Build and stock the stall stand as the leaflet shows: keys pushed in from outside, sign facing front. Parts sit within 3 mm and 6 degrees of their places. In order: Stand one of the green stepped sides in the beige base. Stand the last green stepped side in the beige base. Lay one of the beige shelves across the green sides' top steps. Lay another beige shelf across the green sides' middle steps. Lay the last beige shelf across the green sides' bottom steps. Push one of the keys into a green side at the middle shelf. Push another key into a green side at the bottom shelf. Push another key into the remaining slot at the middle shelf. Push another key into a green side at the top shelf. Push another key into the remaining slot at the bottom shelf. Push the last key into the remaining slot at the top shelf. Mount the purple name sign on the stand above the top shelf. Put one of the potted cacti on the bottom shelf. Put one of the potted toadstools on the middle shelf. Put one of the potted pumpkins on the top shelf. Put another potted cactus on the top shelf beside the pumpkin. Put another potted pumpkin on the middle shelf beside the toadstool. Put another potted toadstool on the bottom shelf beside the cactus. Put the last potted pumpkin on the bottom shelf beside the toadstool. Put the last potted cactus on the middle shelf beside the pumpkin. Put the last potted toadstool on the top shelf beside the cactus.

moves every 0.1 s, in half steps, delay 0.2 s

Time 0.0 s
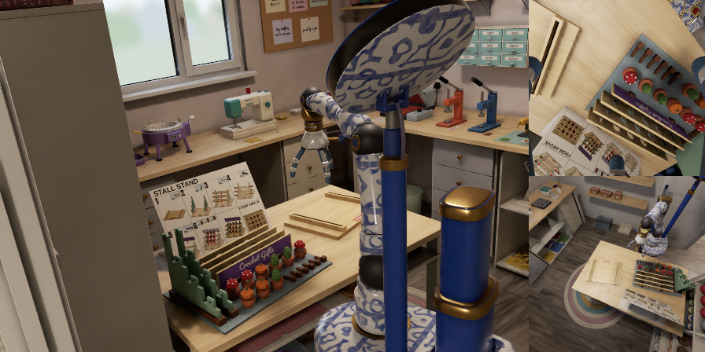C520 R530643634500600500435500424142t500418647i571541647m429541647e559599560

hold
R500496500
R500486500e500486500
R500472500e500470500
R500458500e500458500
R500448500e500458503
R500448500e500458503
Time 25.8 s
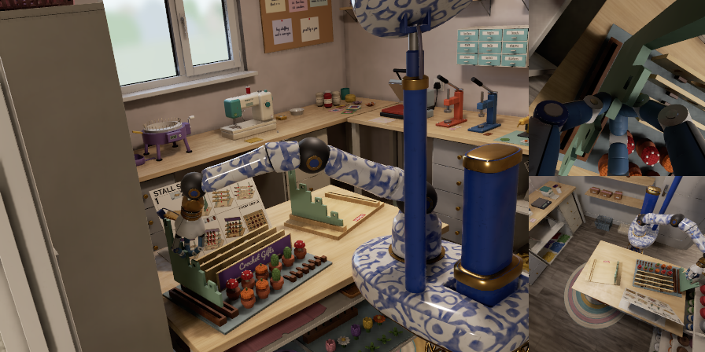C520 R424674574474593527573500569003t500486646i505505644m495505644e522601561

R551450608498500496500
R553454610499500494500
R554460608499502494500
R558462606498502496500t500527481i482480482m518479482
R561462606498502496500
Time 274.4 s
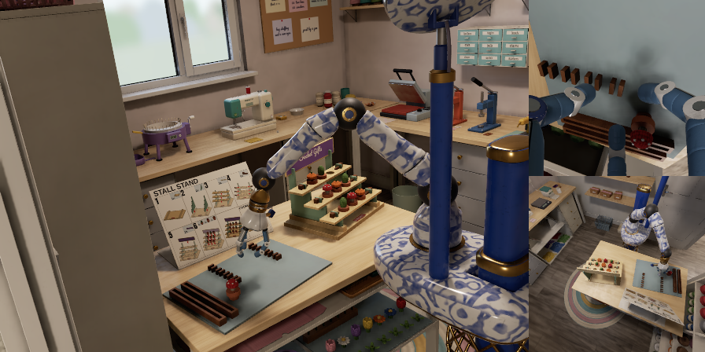C520 R465693600470595499538511408047t500469647i527515647m473516647e554589603

R461508412503492490500
R478536451502496494500
R493542484
R498524499
hold
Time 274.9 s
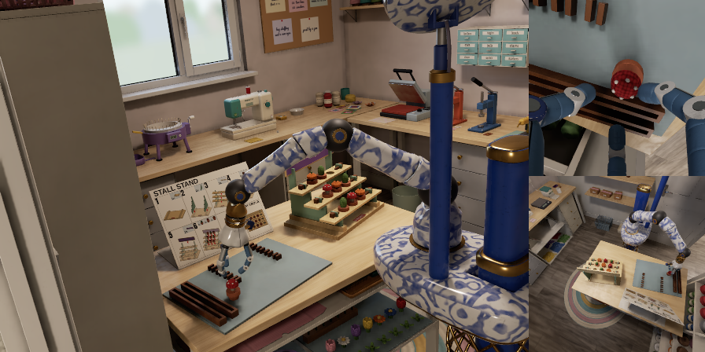C520 R454694575479598501546511412047t500469647i527515647m473516647e543600590

hold
hold
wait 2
R505500504
hold
R502502504498500499500
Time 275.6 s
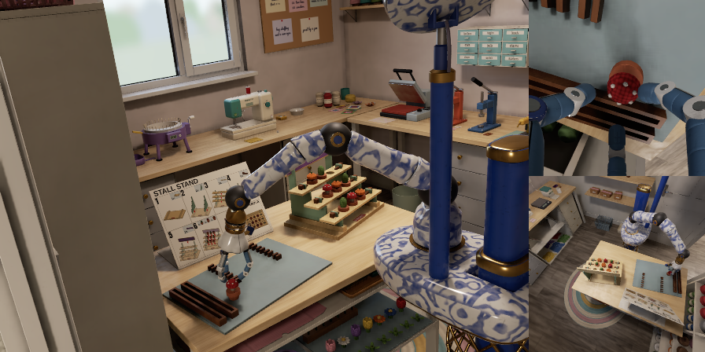C520 R453697575479598501546511412047t500469647i527515647m473516647e542601589

hold
hold
R503520503
R504540501t500503500i497498500m502498500
R503546503t500505500i495497500m504497500
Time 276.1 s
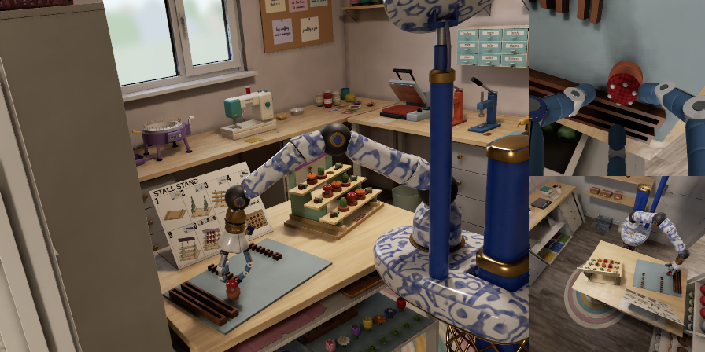C520 R453696575479598501546510412047t500469647i527515647m473516647e542601590

R503538503t500505500
R503522503499500502500t500505500i495497500m505498500
R503512503t500505500i495497500m505498500
Rt500501500i495497500m505498500
Rt500503499i496498499m503498499
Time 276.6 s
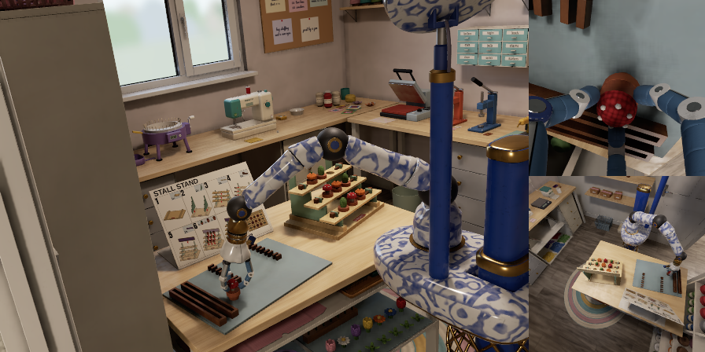C520 R454705575479598500546510412037t500474647i523513647m476513647e540605589

Rt500507497i492496496m508495496
R502506504t500512495i487493493m513493493
R502500504t500512495i486492493m514492493
R507476513i488493494
R514452527498504499500i493496496m512490494
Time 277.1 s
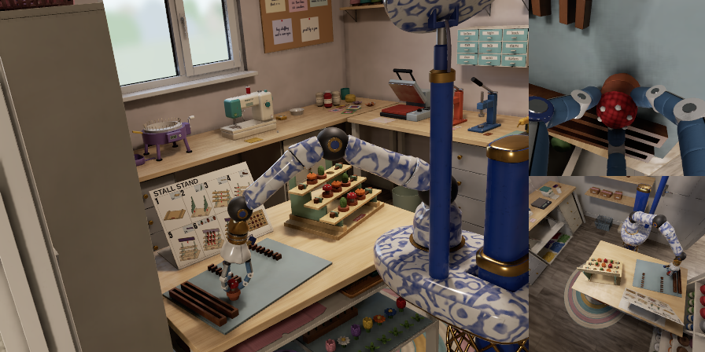C520 R454705575479598500546510412033t500475646i520511647m478512646e540605590

R532444559500510497500i495497497m512489494
R548450590498514496500i495497498m511488494
R555456606498516496500
R557460611498518496500
R560464610499518494500
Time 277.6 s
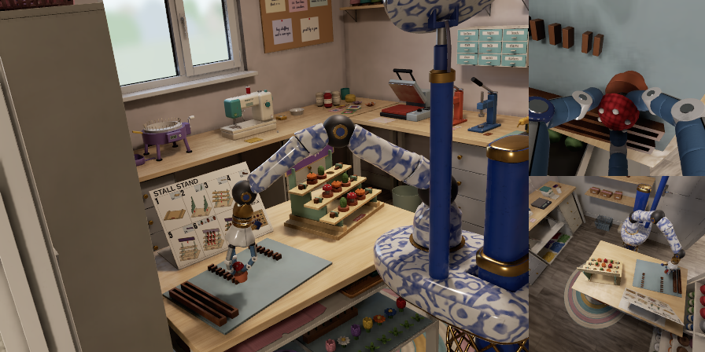C520 R460695586480598501540509409028t500476646i516509644m480513646e546596595

R562464612498518496500t500511496m510487494e536468519
R563464610500518497500e537470515
R563464607500518497500
R564464608500518497500
R564464608500518497500
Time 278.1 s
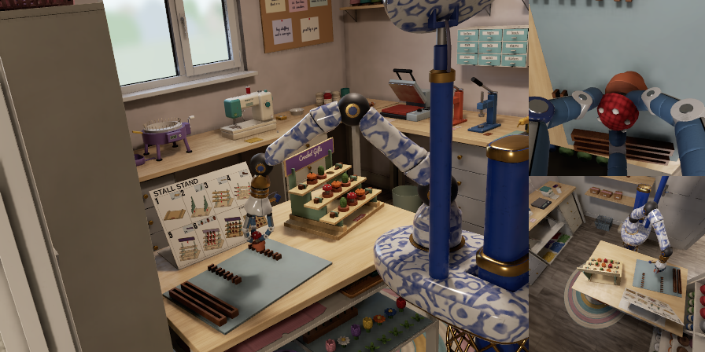C520 R476684614482598503525508403028t500476646i515509645m479512646e560584605

R567466605500518497500t500510496i498499499m509488495
R567468605500518497500t500511496i497499499m510487494
R568468607500518497500i499500500m509488495
R569468605500520497500t500509497i501500501m508490496
R572470602500520497500
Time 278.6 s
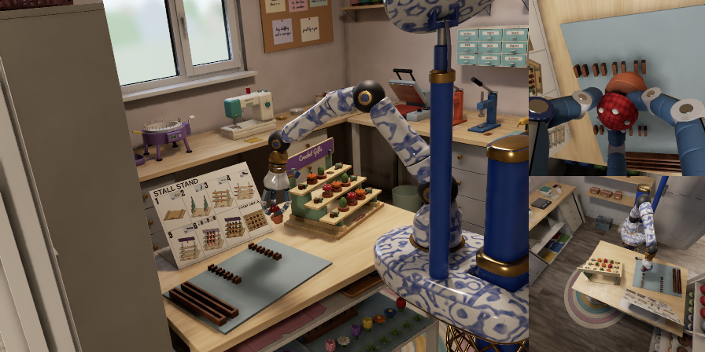C520 R493674641485599506509507401028t500476646i515509645m479512646e572578613

R572470602500518497500i500499500m509490495
R575470602501518498500m508490496
R578472601501518498500
R579470597500518500500
R580472595500518500500
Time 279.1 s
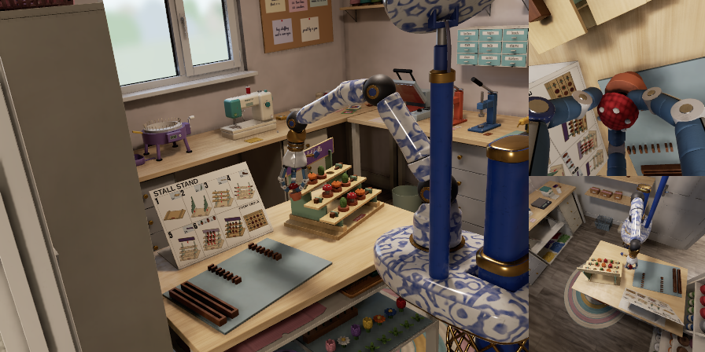C520 R510666665487599508493507400029t500476646i516509645m479512646e582576619

R581474597501518498500e515496507
R581474597501518498500
R580478598501518498500t499510496m509490495
R580482601502518501500t499509496i501500500m508490495
R574490606502518501500i500499500m509490495
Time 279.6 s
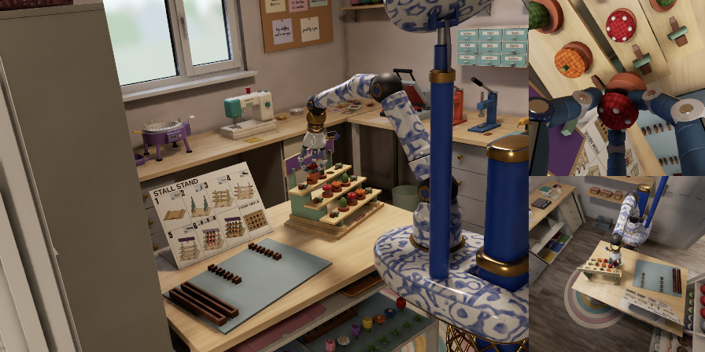C520 R531658690488599511477508403029t500476646i516509645m479512646e588577626

R568500609504518501500m508490495
R552520614506518502500t499510496i499499499m509489494
R534536610506516505500t499511496i497498499m510488494
R514550581505512504500t499512495i496497498m511487493
R499554548t499512495
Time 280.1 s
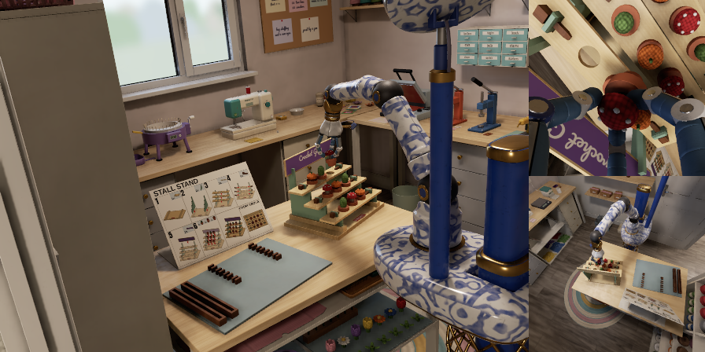C520 R552655720489598515460509409029t500476646i517509645m479512646e592587640

R494536523t499512495i497498499
Rt499512495
Rt499508497i501500500m508490496
hold
Rt499509497
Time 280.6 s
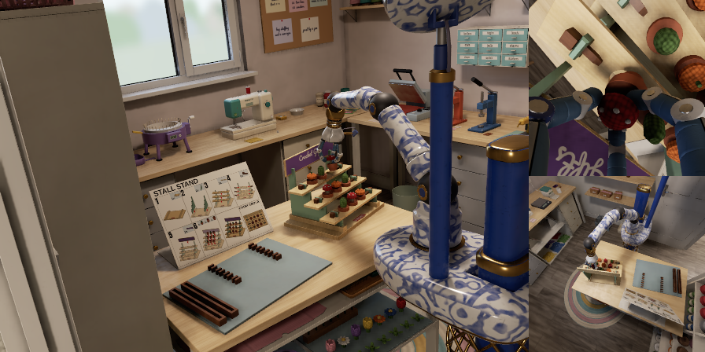C520 R554664731489598517455510411028t500476646i516509645m480512646e591597649

hold
R498504506
hold
R498504506
hold
hold
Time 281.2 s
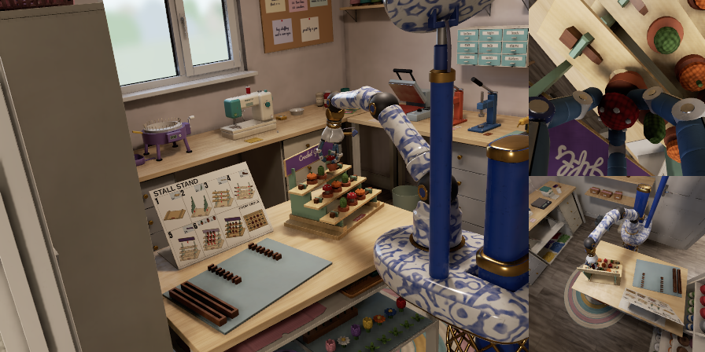C520 R553664731489598517455510411029t500476646i517509645m479512646e591596649

R498508509509500502500
R497512510517500504500
R497512507522500505500
R497512507521500506500t499511495i498499499m510488494
R498516506513500503500t499512495i496498499m511487493
R499520504t499512495
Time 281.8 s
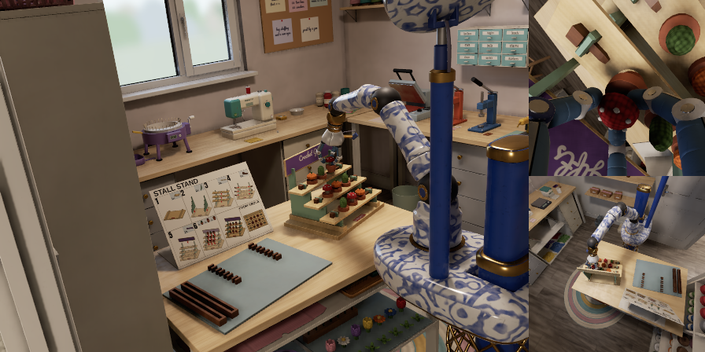C520 R553666732486595529454520413029t500476646i517509645m480512646e592591645

R498524506t499508496i500499500m508490495
R501524506t500506498m506493497
R501524506t500502499i501501501m503498499
R501524506t500501500i502502501m501501500
R501524506t500499500i503502502m500501500
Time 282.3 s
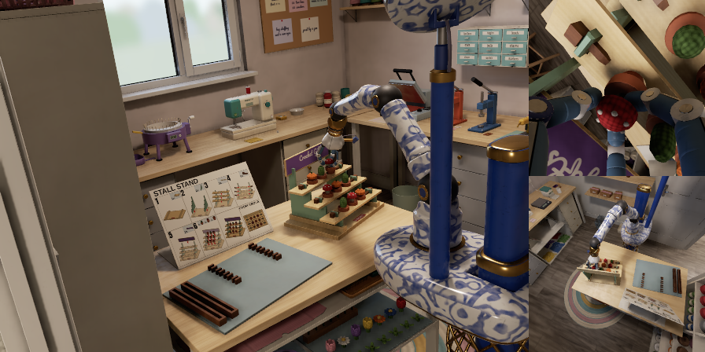C520 R552668733485593534454524414028t500476646i515508644m478512646e592589643

Ri505503502m500501500
Rt500499500i507504503m500501499
R501510506t500495500i511507502m498502499
Ri513507502m497502500
Ri513507502
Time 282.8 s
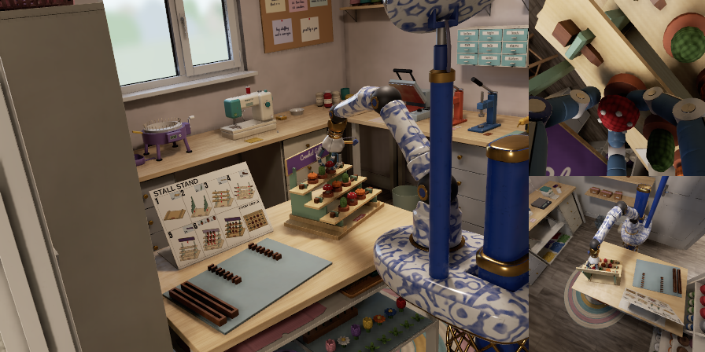C520 R553671733485593533454523414033t500474646i517510645m476514646e592590644

Ri512507503
Ri512507503
Ri512507503
Ri513507503
R500496503
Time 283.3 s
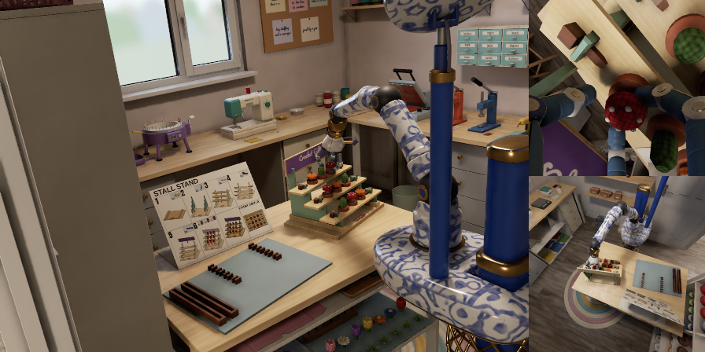C520 R552671733485593533454523414043t500469646i524514645m474515646e592590644

R502476501i513507504
R507454495i511506503
R515436484t500499501
R521426474i504502501
R525418469i495497499
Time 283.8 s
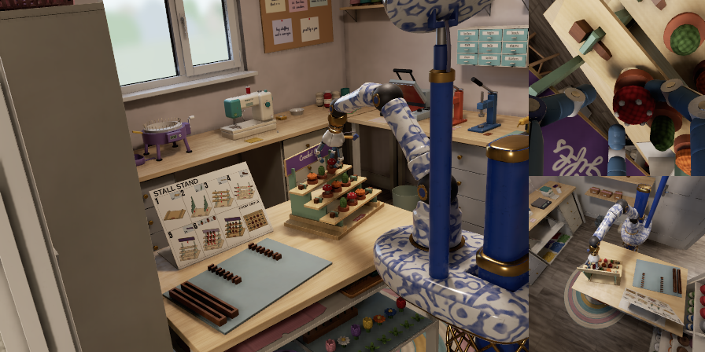C520 R553664732485593533454523414052t500469646i535520648m474515646e593588642

R525422469i491495498
R520438475i491495498
R513460484
R505482497
hold
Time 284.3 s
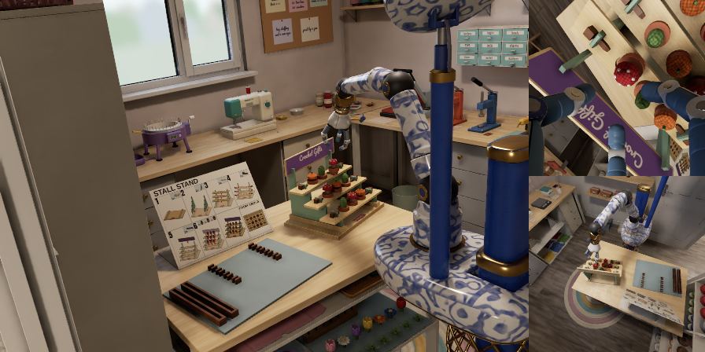C520 R559644723485593533454523414048t500468647i529517647m474515646e598578631

hold
hold
R496516512489490494500
R489528520479480488500
R485542529471470485500
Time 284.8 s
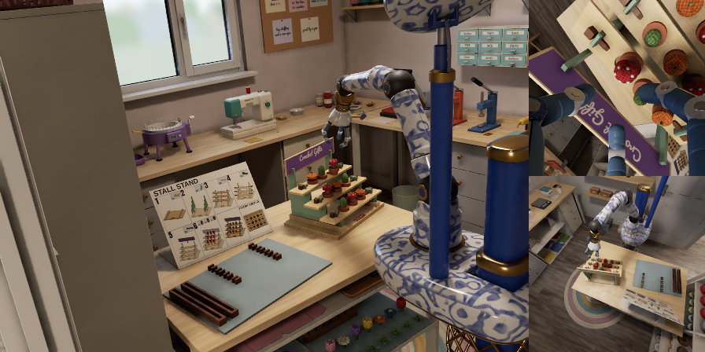C520 R559643722485594532455523414047t500468647i527516647m474515646e599577630

R485548529469466485500
R488556524478476490500
R491558518488488496500
R495538509
hold
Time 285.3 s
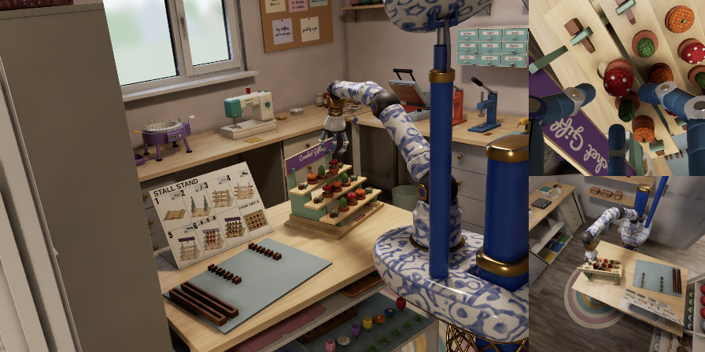C520 R556655727492599508478506403047t500468647i527516647m474515646e593596649

R499504507500500500500
hold
hold
R498522509
R497540510498500499500t500504500i498498500m502499500
R497544510t500506500i496497500m504498500e487486484
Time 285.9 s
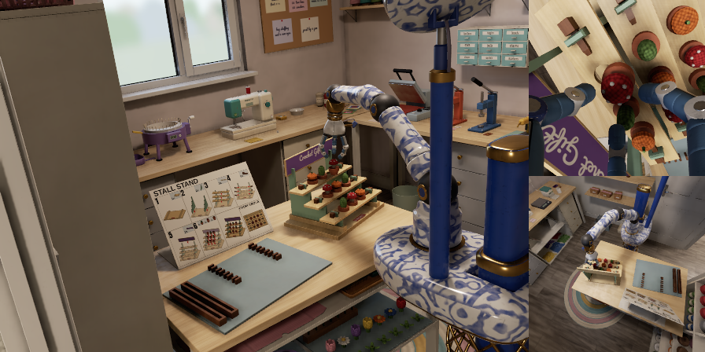C520 R556658727492599507479505402047t500468647i527516647m474515646e592598650

R498536509t500506500i496497500
R499524507t500506499i495498500m504498500
R499514507t500506500i495498500m504498500
Rt500501500i499500500m499500500
Rt500504498i495496498m505497498
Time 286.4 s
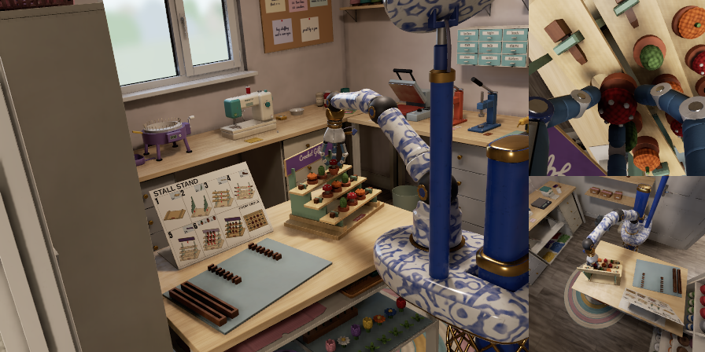C520 R556666727493600506479505402037t500475647i524513647m477513646e591600651

Rt500508496i489493495m511493495
Rt500512495i486491494m514492494
R498504506t500511496
R496494512i487492494
R491484518
R486486527
R484492533
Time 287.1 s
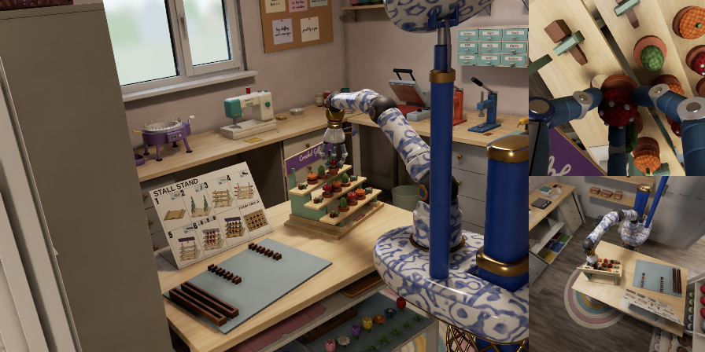C520 R556666727493600507479505402033t500476646i522513646m478513646e591601652

R489500527
hold
hold
hold
hold
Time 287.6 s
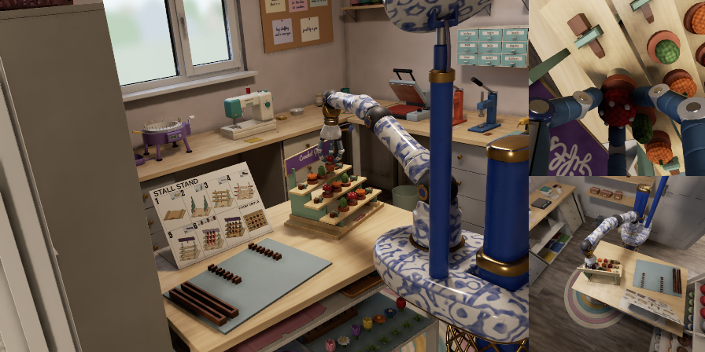C520 R553663732493600506479505402033t500476646i522513646m478513646e588609656

R494508513503498497500
R491516514502498494500
R493522512
R497524510
R498522509
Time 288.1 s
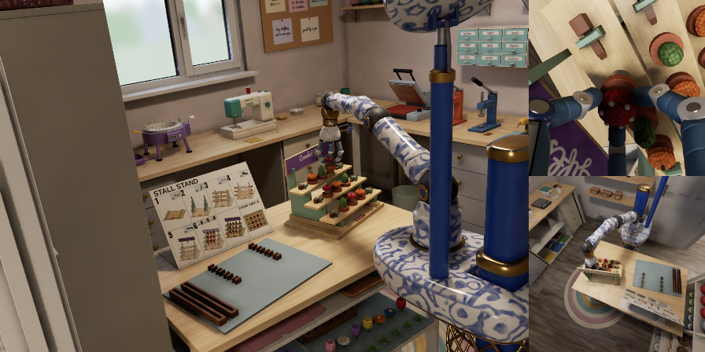C520 R553665732495600508480506402033t500476646i522513646m478513646e587610656

R497520507t500508497i490494496m510494496
R498516509t500503499i497498499m503498499
R498510509t500499500i501500500m499500500
R498506509t500499500i501501500m499501500
Rt500498500i501501500m498501500
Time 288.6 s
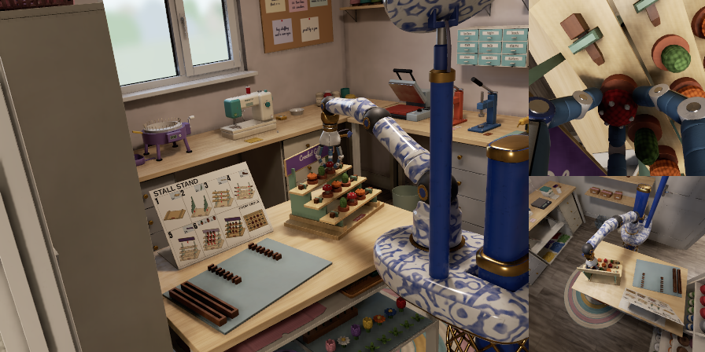C520 R553670732495600507480506402035t500476646i522513647m478513646e587610656

Rt500498500i502501500m498501500
Rt500496500i503502500m496502500
Ri503502500m498501500
Rt500497500i502501500
R498498509t500498500m499500500
R501476506
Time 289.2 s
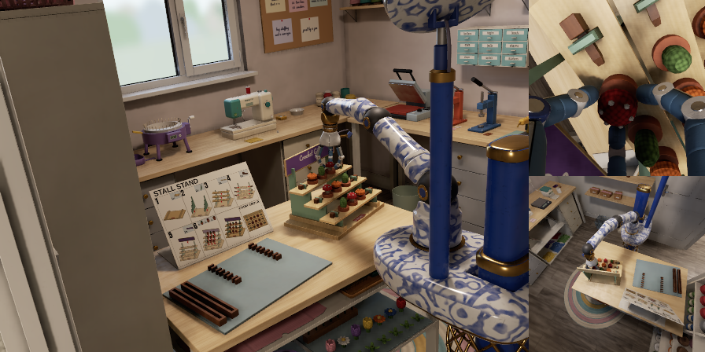C520 R553670732495600508480507402043t500471647i526515647m474515646e587610656

R508452499t500499500
R530440475
R551438453
R566434438498500499500
R568436434
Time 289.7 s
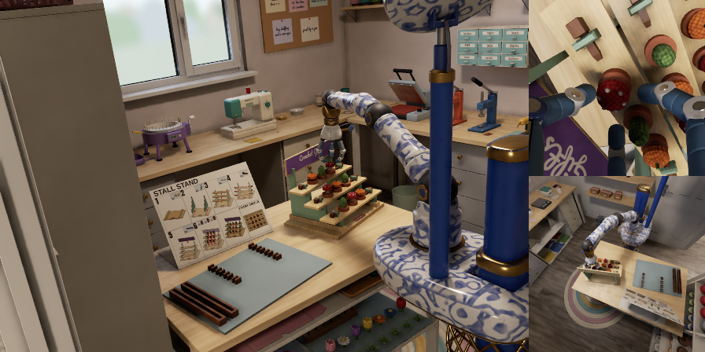C520 R555662730495600508480507402046t500469647i527515647m473515646e589603653

R561446444
R547458458
R526478480
R511494496
hold
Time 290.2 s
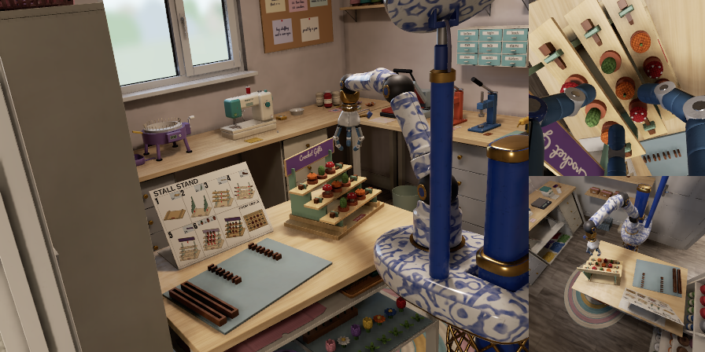C520 R570647715495600508480507402046t500469647i527515647m473515646e600580635

hold
R505518535503510505500
R511536566506520512500
R518552592508526519500
R521560607510532523500
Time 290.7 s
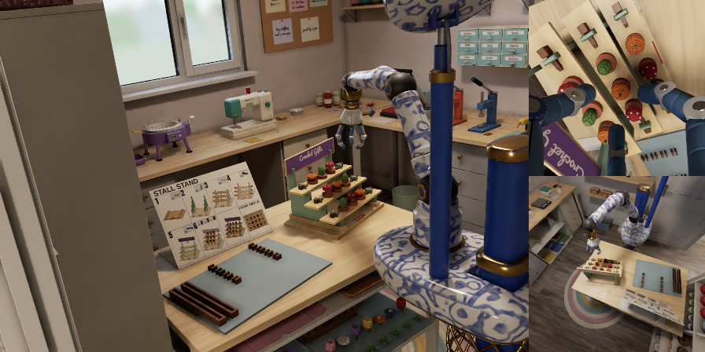C520 R573646714494599509477507403046t500469647i527515647m473515646e601580636

R523564614511534527500
R522564616511534527500
R520560606508532525500
R515558592506526521500
R505558561504516514500
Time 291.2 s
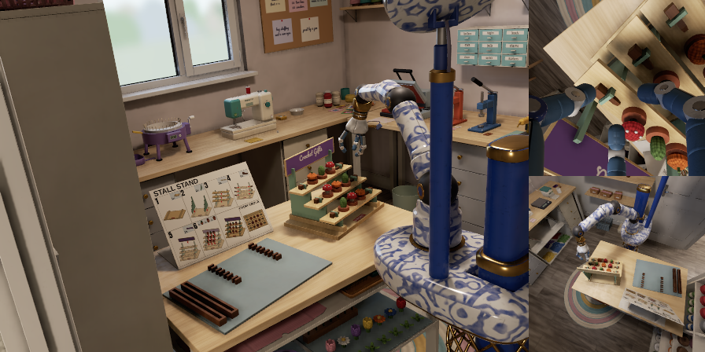C520 R577659737480596518453507412046t500469647i527515647m473515646e606596652

R496556527
R494536511
R498514509
hold
hold
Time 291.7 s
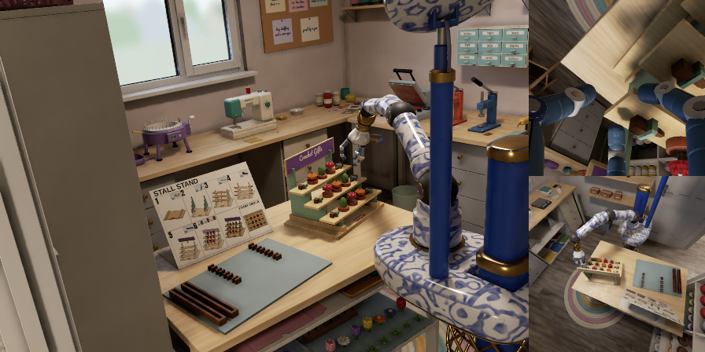C520 R579673751472593524440503420046t500469647i527515647m473515646e608608659

R496510505
R493518502502498501500
R492516501
R493510499500500500500
R493506499
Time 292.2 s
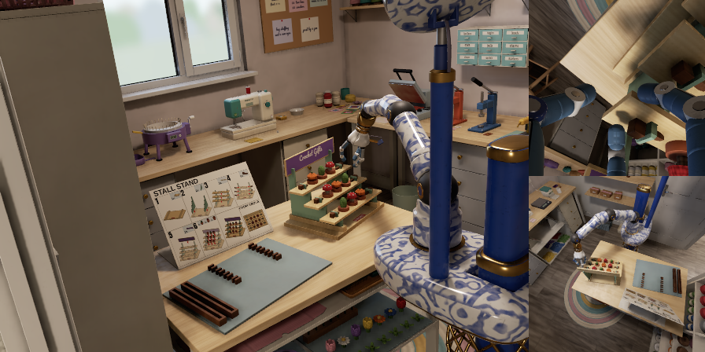C520 R578675751472593525440503420046t500469647i527515647m473515646e608607659

R493502499
R494502501e485464477
R496504502
hold
R499502507
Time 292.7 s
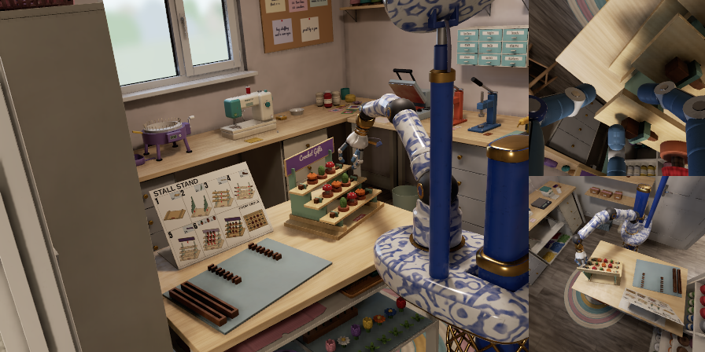C520 R576676749471592526440504420046t500469647i527515647m473515646e607605657

hold
hold
R509492520499500502500
R515478535501502506500
R513472544502508517500
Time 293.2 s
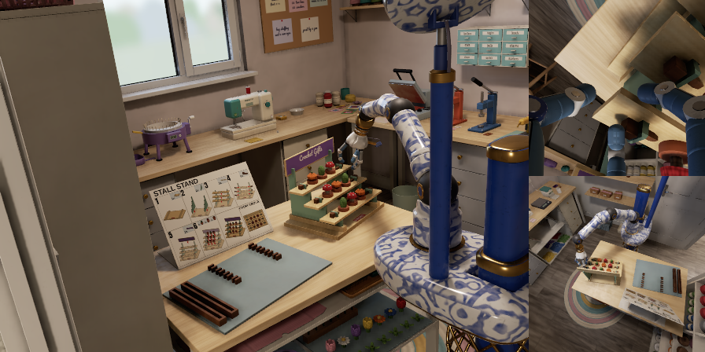C520 R576676749471592526440504420046t500469647i527515647m473515646e606605657

R502468545503512531500
R496468543504514537500
R490468541504512537500
R488470534504512534500
R487474528505510529500
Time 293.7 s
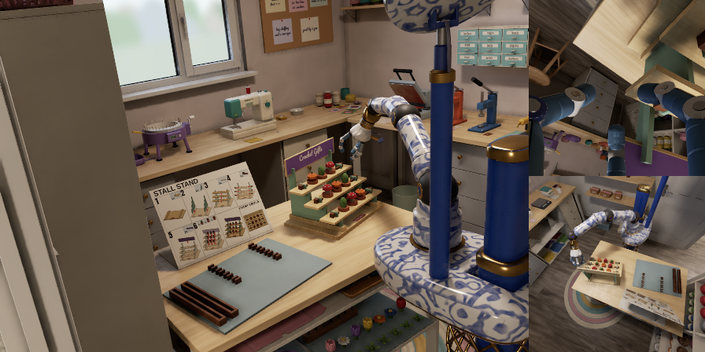C520 R577667758455584531434491426046t500469647i527515647m473515646e612611661

R485474521506510528500
R483478517504510527500
R483480517503508525500
R485482516501506521500
R491490514501504514500
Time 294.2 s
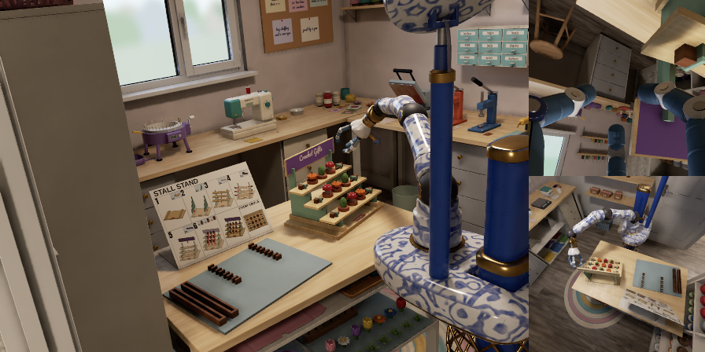C520 R572659762438569539431477431046t500469647i527515647m473515646e618611661

hold
hold
hold
R496504502
R492504494
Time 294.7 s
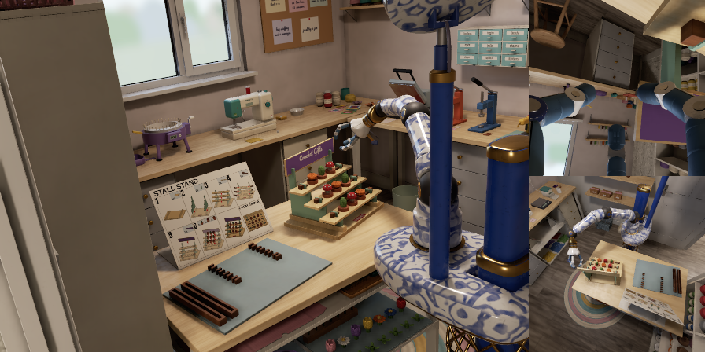C520 R571657763434563541432472433046t500469647i527515647m473515646e620610660

R492502494
R494502498
R494504501
R496502502
hold
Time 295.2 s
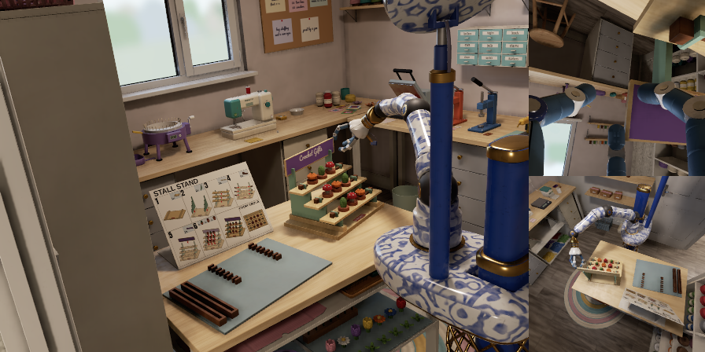C520 R569657760434563541432472433046t500469647i527515647m473515646e621606658

hold
Rm500501501
hold
hold
R499504507
R498504506m500501500
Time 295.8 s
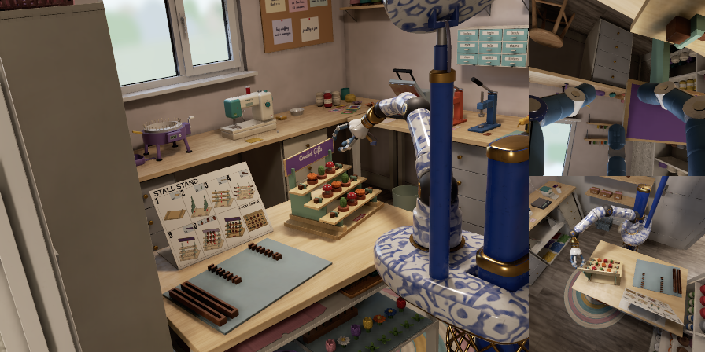C520 R568657759434563541432472433046t500469647i527515647m473515647e621606658

hold
hold
hold
hold
R519496515
R541490520
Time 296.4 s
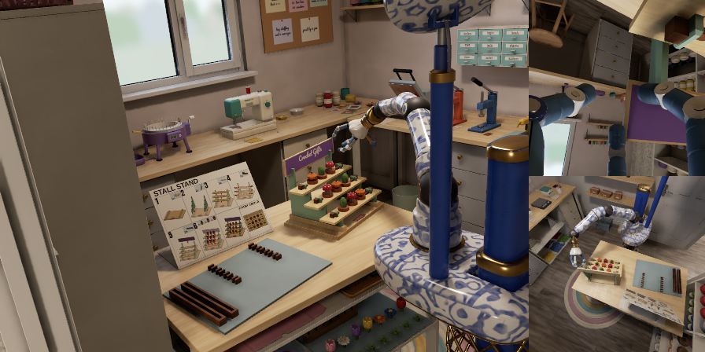C520 R568657759434563541432472433046t500469647i527515647m473516647e621605658

R560478499
R569468476
R577456459
R579458456
R569464463497498500500m500499500
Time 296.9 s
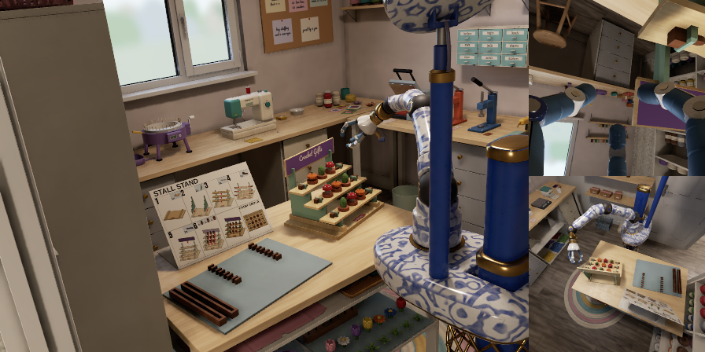C520 R577654758434563541431472433046t500469647i527515647m473516647e626602655

R551472475
R529486490
hold
hold
hold
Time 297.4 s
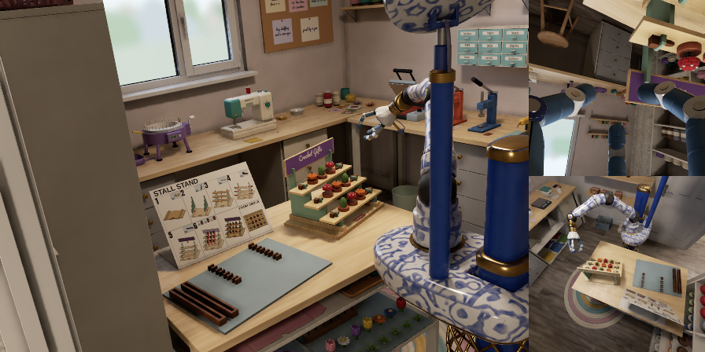C520 R594643747434563541432471433046t500469647i527515647m473515647e634592646

hold
hold
R502502507
hold
hold
